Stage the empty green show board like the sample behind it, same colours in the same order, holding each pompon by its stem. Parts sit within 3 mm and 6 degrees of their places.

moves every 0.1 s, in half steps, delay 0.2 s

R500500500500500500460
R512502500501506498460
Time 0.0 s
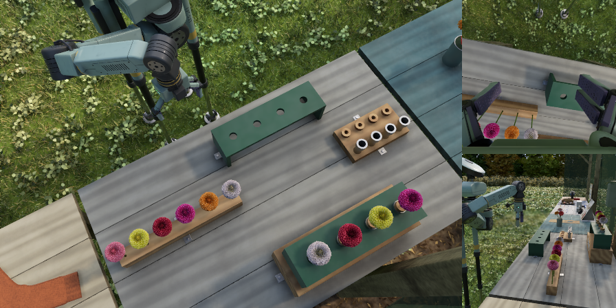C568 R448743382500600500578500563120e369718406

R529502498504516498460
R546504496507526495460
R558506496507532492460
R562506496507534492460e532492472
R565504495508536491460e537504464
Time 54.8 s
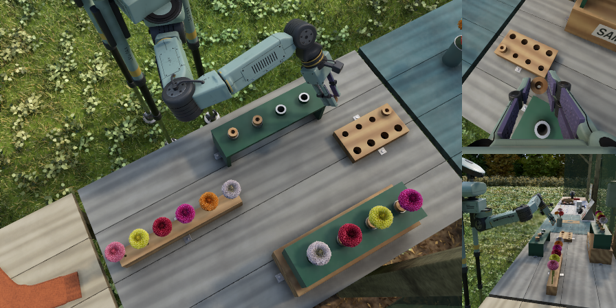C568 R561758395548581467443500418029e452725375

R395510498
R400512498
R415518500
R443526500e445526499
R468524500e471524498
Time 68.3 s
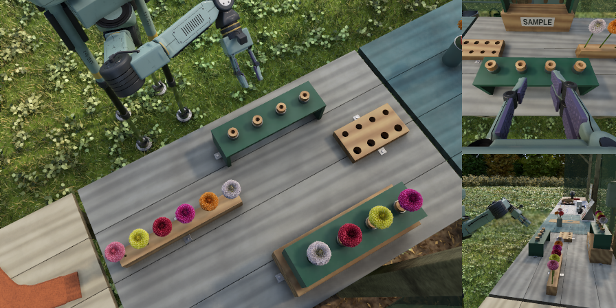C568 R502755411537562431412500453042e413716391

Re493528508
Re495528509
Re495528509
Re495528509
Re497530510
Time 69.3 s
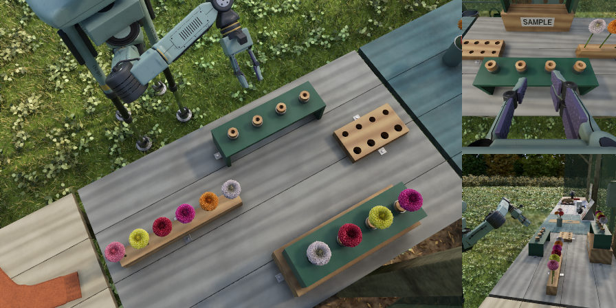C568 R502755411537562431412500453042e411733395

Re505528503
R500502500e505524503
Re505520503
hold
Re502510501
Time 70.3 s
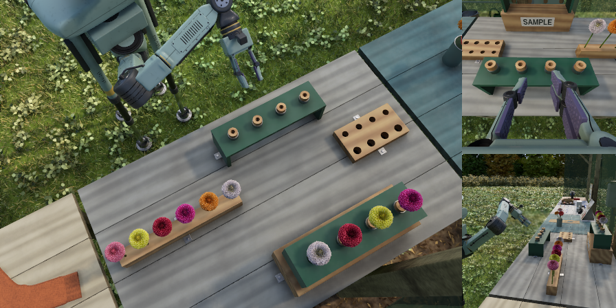C568 R502755411537562431412500453042e413742396

R483506474495496497492
R465510448491494492500
R450512423486492488500
R445512415485490487500
R440514411482488487500e386570453
R439516410482488487500
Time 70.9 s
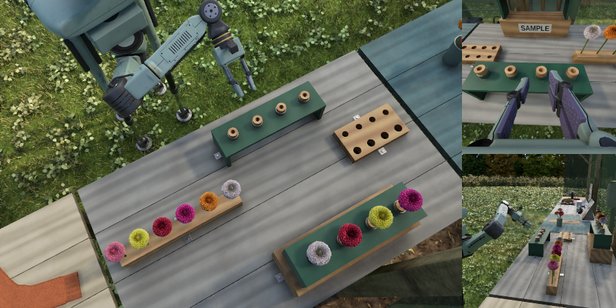C568 R494757399544553428414501448034e395750388

R440514411484490488500
R440512411485490487500
R440516411483490486500
R441516413482490487500
R440514411482488487500
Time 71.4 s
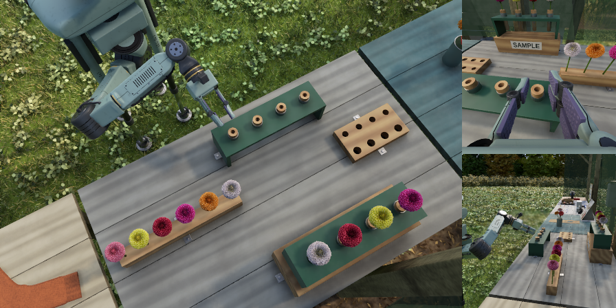C568 R478760377556537426420502440034e369768382

R439514410484488488500
R440518411486490488500
R441524413488492489500e431598544
R443532414492496493500e446578543
R444536417e458560538
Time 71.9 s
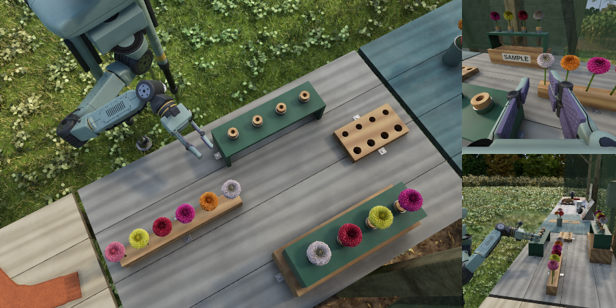C568 R460765351568517429428501431034e339803391

R442542416498500499500e465548537
R444544417e469538535
R450542418e478528527
R461538418e489518515
R497526429
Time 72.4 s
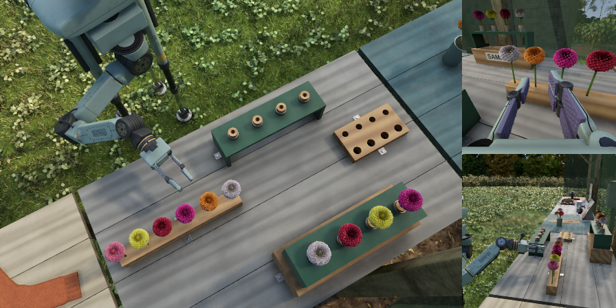C568 R446774330569514429428500430034e331814399

R528510442
R542504455
R538500462
R533498470
R527498476
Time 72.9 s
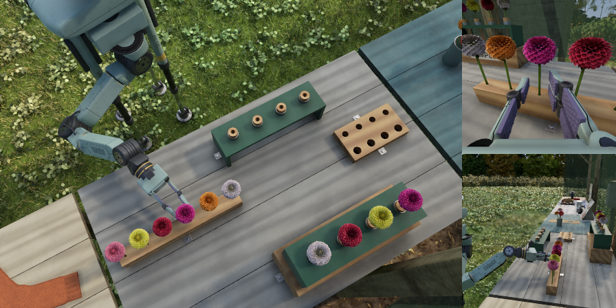C568 R446780312569514429429500430034e335815396

R517498487
R505500496
hold
R500500500
R500500500500500500473
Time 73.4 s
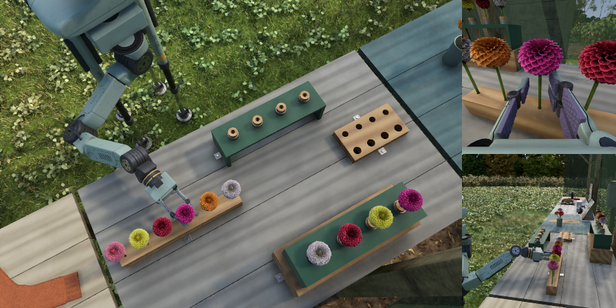C568 R451780307569514429428500430034e341814392

R500498500
R499498497
Re498490499
hold
hold
hold
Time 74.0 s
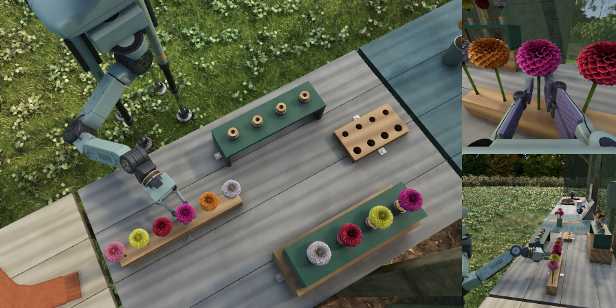C568 R451780306569514429428500430015e341813392

hold
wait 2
R500468500
R500434500
R499410502
R501402503e507424488
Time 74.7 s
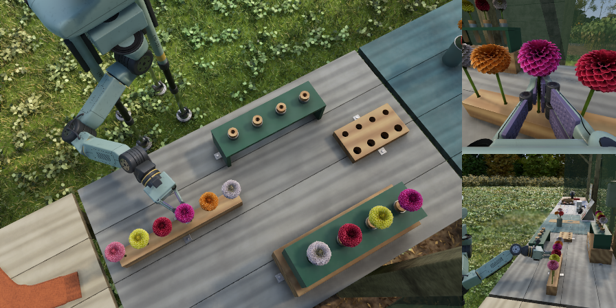C568 R451775306569514429428500430004e341812391

R503400511
R506402526
R509422553
R516442581
R528464596
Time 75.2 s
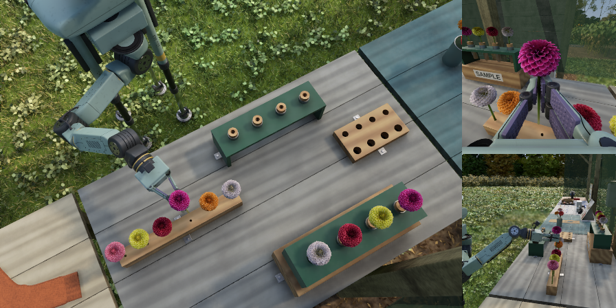C568 R452750310569514429428500430004e343793388

R540480599500502500500
R555488593500504500500e520464493
R571492586500506500500e540452486
R580498578500506500500e558452480
R585500576500506500500e572450479
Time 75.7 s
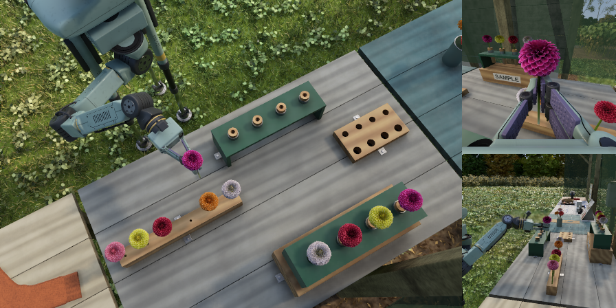C568 R463742336567514427427500432004e345783388

R585500574500508500500e582446482
R585502574500508500500e590442487
R586500575500508500500
R583500573500508500500
R585500574500508500500
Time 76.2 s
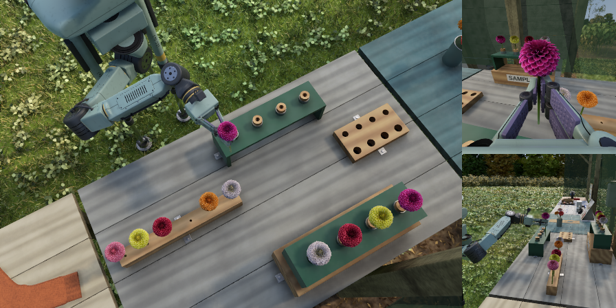C568 R487742356562514423422500437004e365769383

R583500573500506500500e623478503
R585500574502506501500e629484509
R586502575502508501500e624472525
R582498574500508500500
R583500573500508500500
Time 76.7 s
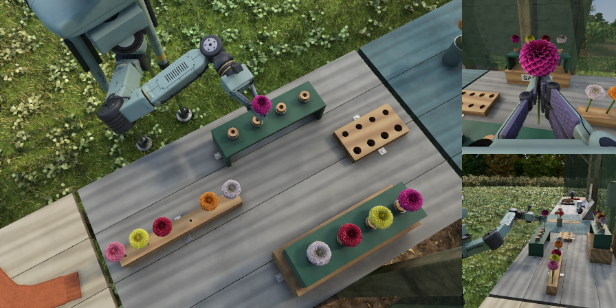C568 R510742375556514419418500443004e396759383

R586500575500508500500
R585500574498506499500
R579502571498506499500
R576506569500506500500
R561512555
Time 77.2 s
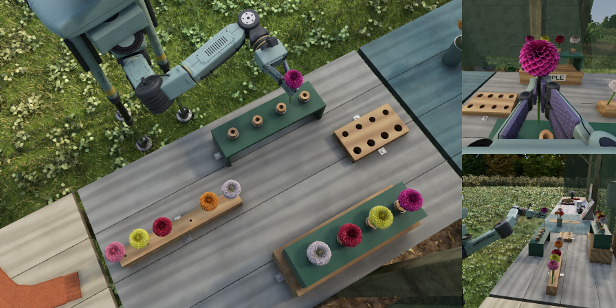C568 R536742397549514414413500451004e432750400

R541518537500500500500
R521514516
hold
hold
hold
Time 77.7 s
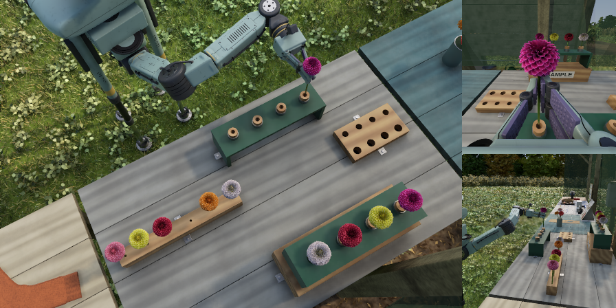C568 R546745406547514413412500452004e444751408

R498514499
R498530499
R499542497
R501546498500502500500
R500556500
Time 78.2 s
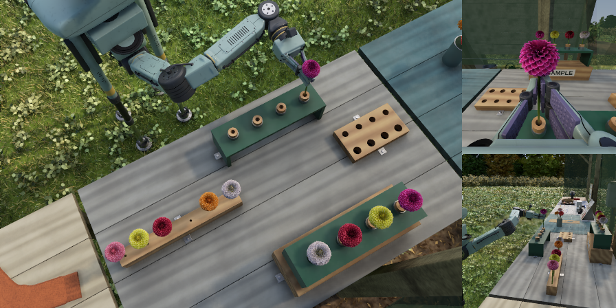C568 R545750405548514413412500452004e444754406

R502562501
R500554500
R500538500
R500520500
hold
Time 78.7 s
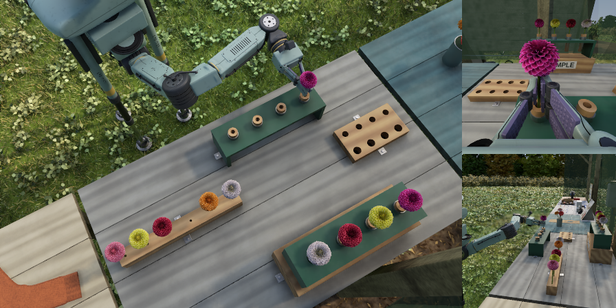C568 R546763405547514413412500452004e445759404

hold
hold
hold
R500500500500500500528
hold
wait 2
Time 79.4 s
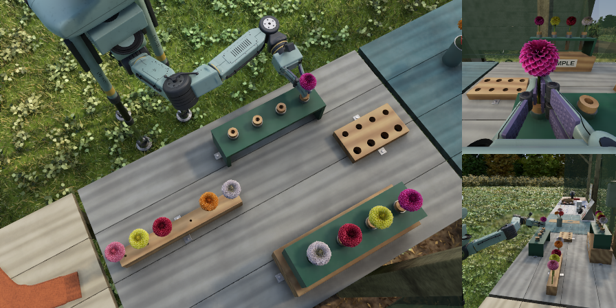C568 R546765405547514413412500453008e445760403

hold
hold
hold
R493498501
R485498498
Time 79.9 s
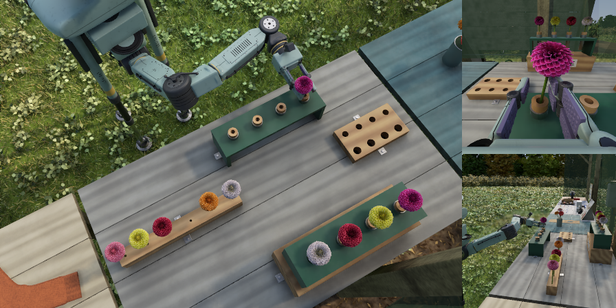C568 R546765405547514413412500453034e445760403

R481500496
R485500498
R491500500
hold
R501500505
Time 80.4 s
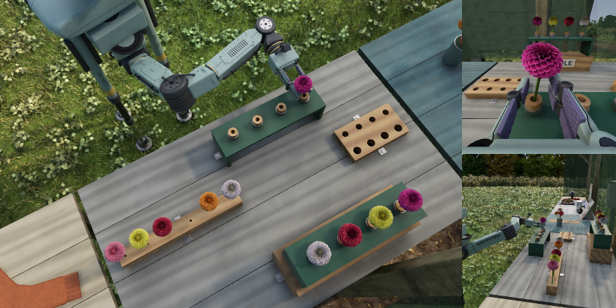C568 R542765405547514413412500452034e443759402

R506502510
R505506507
R501512503
R498516499
R498516499
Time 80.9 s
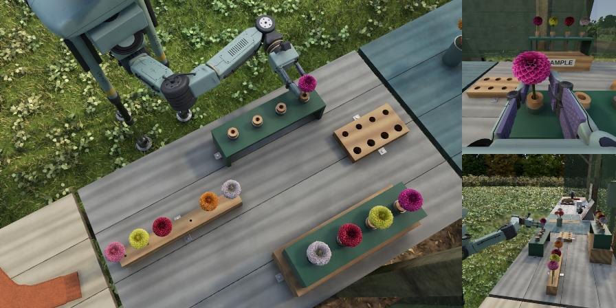C568 R543765406547514413412500453034e444760402

R497510501
R494506506
R488504521
R479500536
R469490551
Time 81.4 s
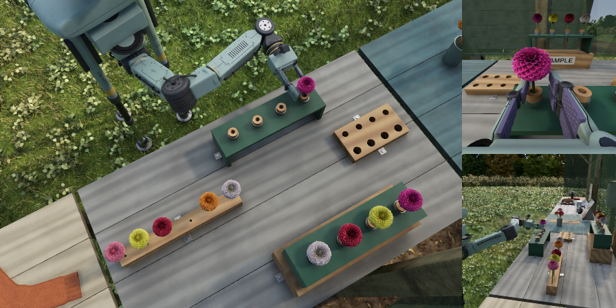C568 R541769407547514413412500453034e444761402

R458482550
R440468516
R424460475500498500500
R416470445500496500500
R420490431500494500500
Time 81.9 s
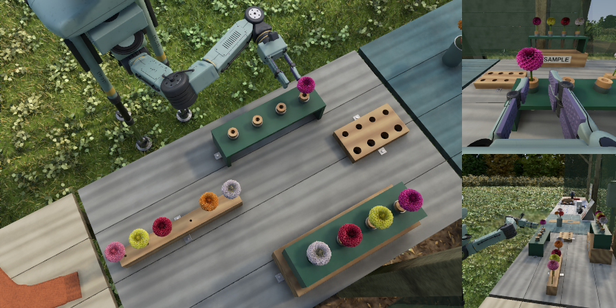C568 R532765417547514413412500452034e442758402

R422500423500492500500
R423504421500492500500
R420504422500492500500
R424504424499492502500
R425504425499492502500
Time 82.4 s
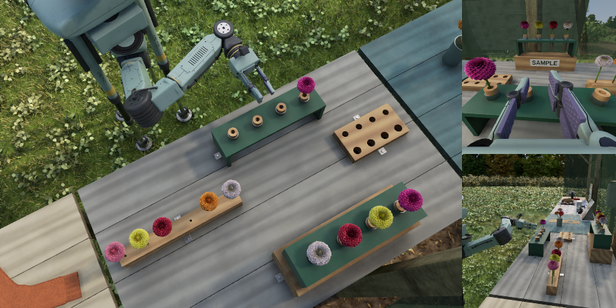C568 R509762399553514417416500446034e413759386

R424504424500492500500
R422506423500492500500
R423506426500490500500
R421504425500490500500
R422504423500492500500e371566528
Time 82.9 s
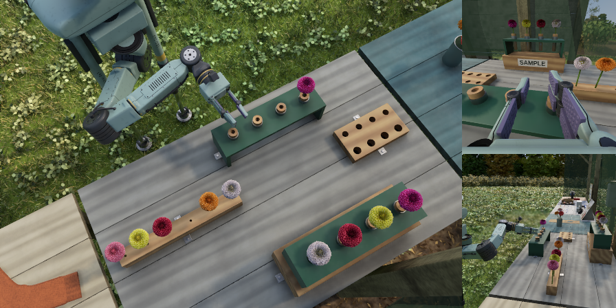C568 R486763377561514422421499439034e369776380

R425504425500492500500
R423506426500492500500
R423508426500492500500
R424510424500492500500e418552555
R423514426e430544554
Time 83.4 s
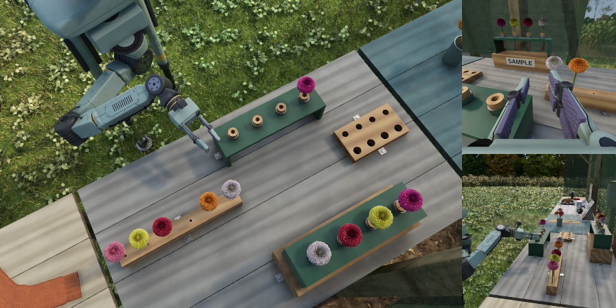C568 R464764357567514427426499432034e339794391

R421518425e441542551
R423522426e449534549
R423522426
R424522427
R426522428
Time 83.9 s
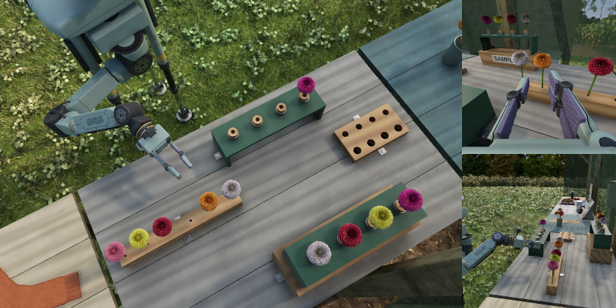C568 R443769337569514429429499430034e323805405

R424524427e474506534
R424522427
R424522427500500500500
R425524425
R430522425
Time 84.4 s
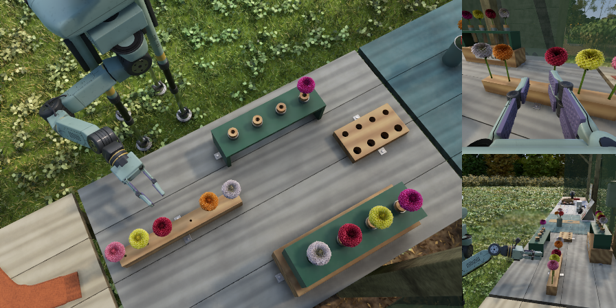C568 R424774319569514429429500430034e318807412

R443518426
R480514431
R524508442
R542502450
R540500463
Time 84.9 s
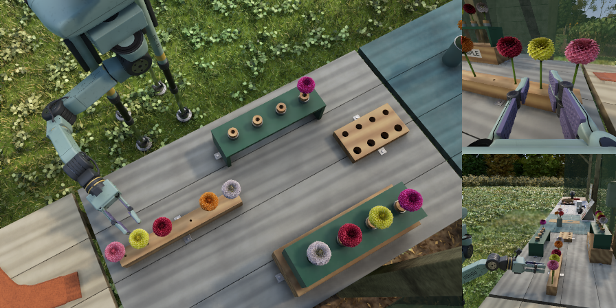C568 R409780298570514430429500430034e322810408

R533498470
R528498475
R517500487500500500500
R506500497
hold
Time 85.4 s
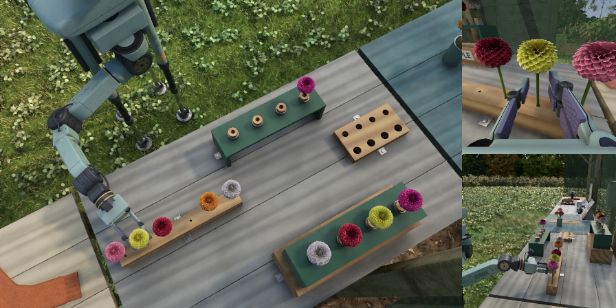C568 R418780289570514430429500430034e329807400

hold
R502498501500500500473
hold
hold
hold
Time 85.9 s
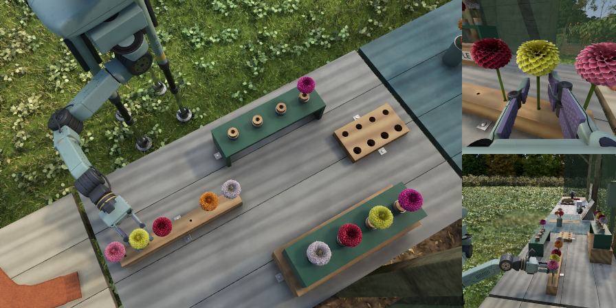C568 R418780288570514430429500430029e329807400

hold
hold
hold
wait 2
R500470500
R500440500
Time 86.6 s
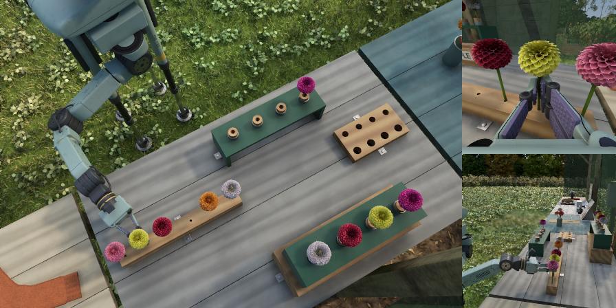C568 R418780288570514430429500430004e329807400

R500414500
R502410501
R502402508
R504406521
R511416545
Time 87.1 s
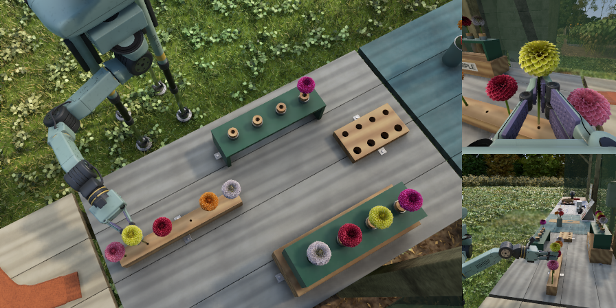C568 R419761289570514430429500430004e330797397

R519436568
R525460586
R533476592
R547486591500502500500
R560492585500504500500
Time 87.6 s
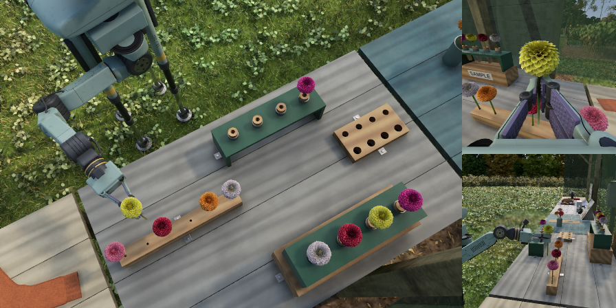C568 R425743308569514429429500430004e325782404

R572496580500506500500
R578500572500506500500
R583500568500506500500
R581500567500506500500e536460481
R582500570501506498500e544456479
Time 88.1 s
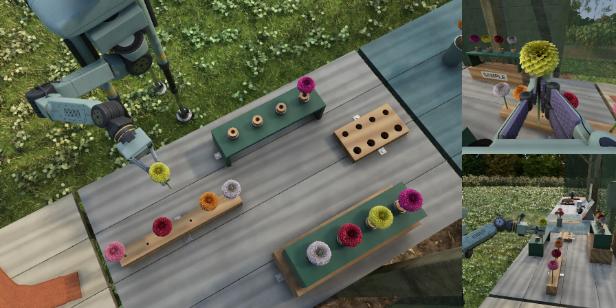C568 R444742329565514425425499434004e328771405

R583500568503506499500
R583500568502506501500e569472459
R583498568500506500500e580480453
R581500567500506500500e591486450
R581500567500506500500e603488453
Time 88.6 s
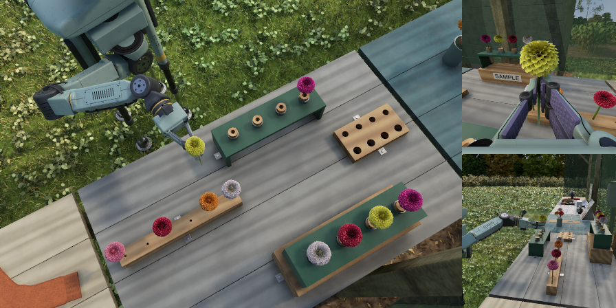C568 R467742347561514422421500439004e344762395

R584500571500506500500e616494454
R583500568500508500500e624496460
R583500568500508500500e630494470
R581500567500508500500e633498481
R580500569500506500500e626486498
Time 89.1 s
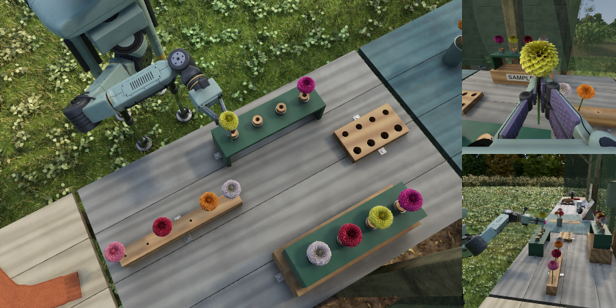C568 R487742364556514418417500444004e368760385

R580502569500506500500e615468517
R580500569498508499500
R582500570500506500500
R581502567500506500500
R572504559500506500500
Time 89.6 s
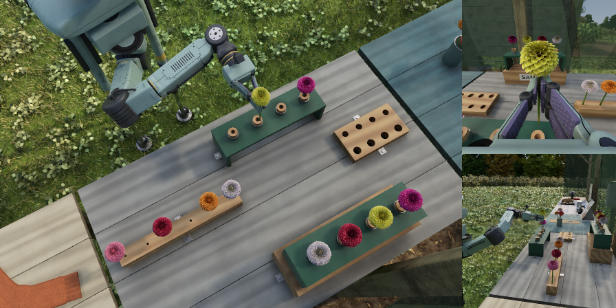C568 R510742382550514415414500450004e402754386

R557512549
R537518532
R517514514
hold
R500500500
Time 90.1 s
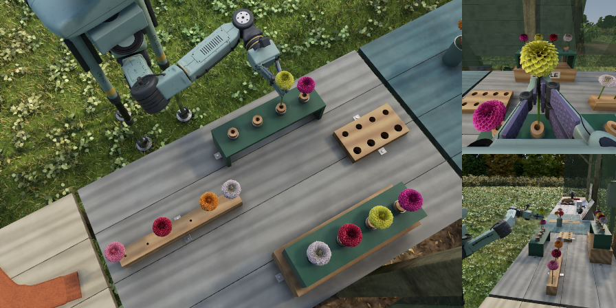C568 R526744395547514413412500453004e424750395

R500500500
hold
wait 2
R501500498
hold
hold
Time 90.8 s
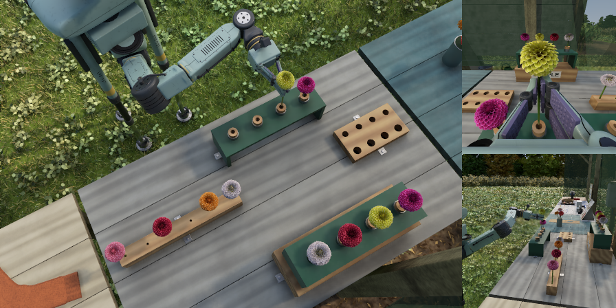C568 R526745395547514413412500452004e424750396

hold
R499514502
R499530502
R500540500
R500546500
R500556500
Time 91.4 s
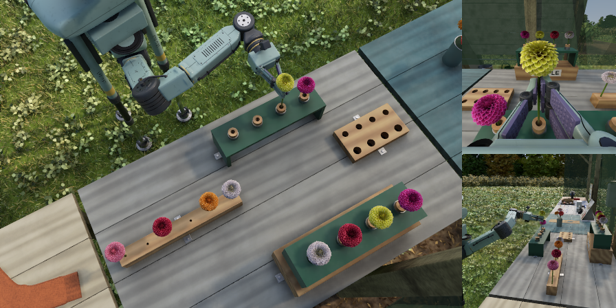C568 R526750395547514413412500452004e425752394

R500564500
R501556498
R500538500
R500520500
hold
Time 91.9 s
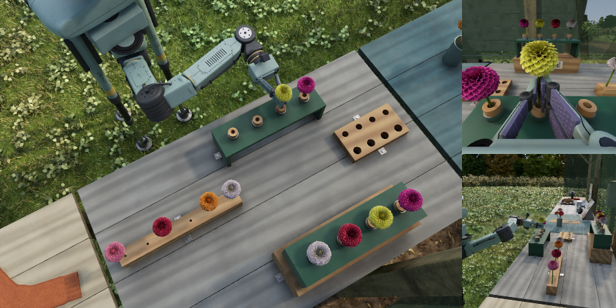C568 R526763395547514413412500452004e426757392

hold
hold
hold
R500500500500502500528
hold
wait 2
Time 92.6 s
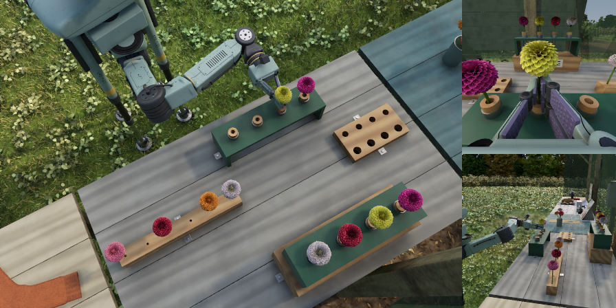C568 R526765395547514413412500453004e426758392

hold
hold
hold
hold
R496500500
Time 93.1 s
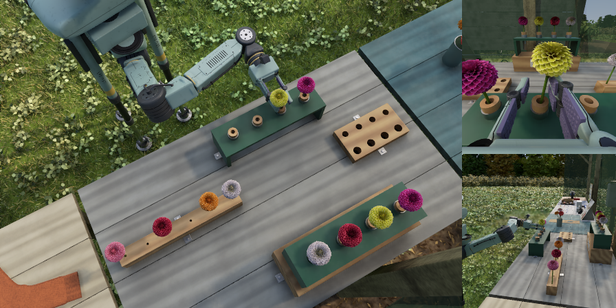C568 R526765395547514413412500453034e427758392

R487500499
R483500497
R484500496
R488500498
hold
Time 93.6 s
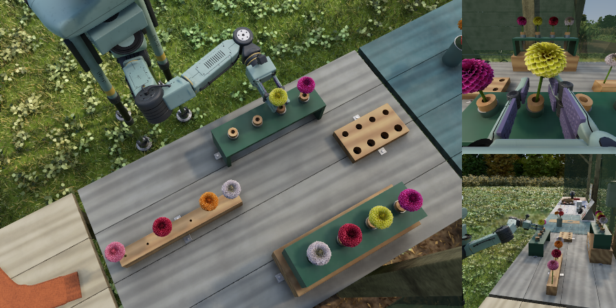C568 R523765394547514413412500453034e425758391

R498500503
R502500508
R504502509
R504508505
R502514501
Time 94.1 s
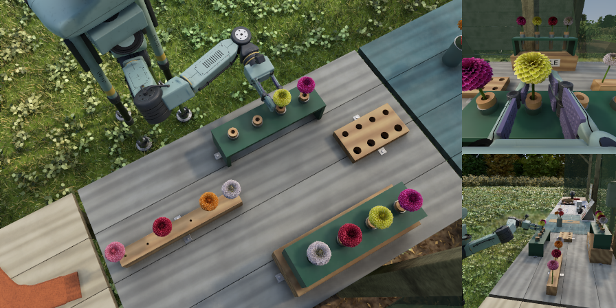C568 R522765396547514413412500453034e424758391

R500516500
R497514501
R496510502
R493506512
R484502528
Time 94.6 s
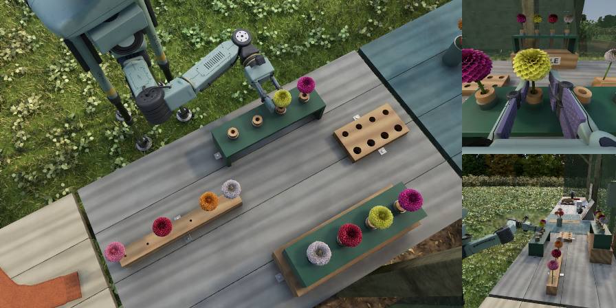C568 R522768396547514413412500453034e425759391

R472496544
R465490554
R452476535
R433462496499500502500
R423462458499496502500
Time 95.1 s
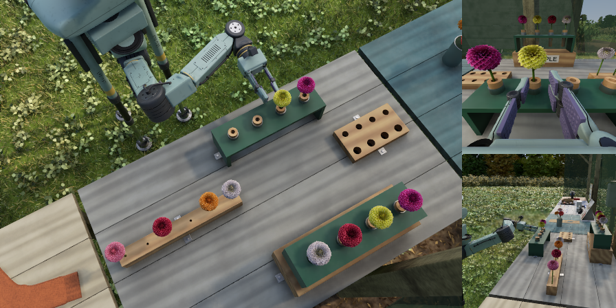C568 R516767406547514413412500452034e426758392

R423478433500494500500
R428496424500492500500
R427504419500490500500
R429504418500488500500
R431504419500488500500
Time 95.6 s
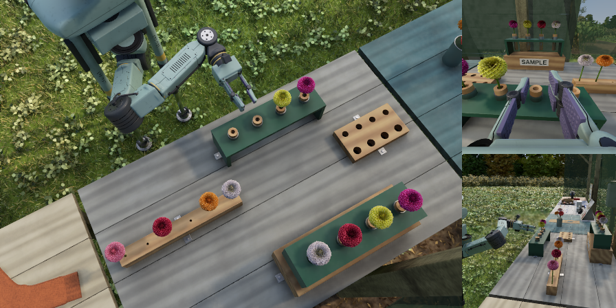C568 R496762392552514416415500447034e401759384

R432506422500488500500
R431506419500488500500
R431506419500488500500e369576524
R432506422498488499500e382572537
R430506421498488499500e392574544
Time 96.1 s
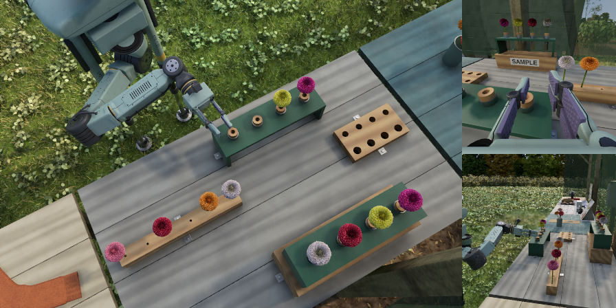C568 R476763370561514422422500438034e363777381

R430508421500488500500e405568549
R432512422501492498500e424558549
R430518421501494498500
R431524419
R432524422
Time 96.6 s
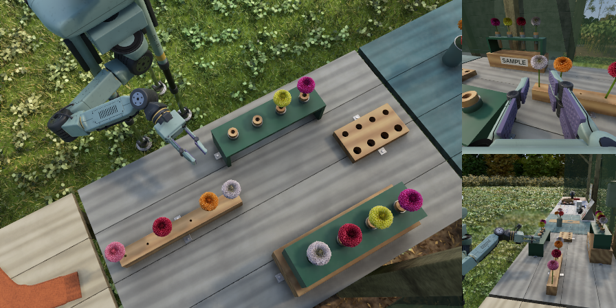C568 R457766349569514429428500431034e335796393

R434530426e464526539
R433530423e464514539
R432528422e469512535
R430530421
R436530422
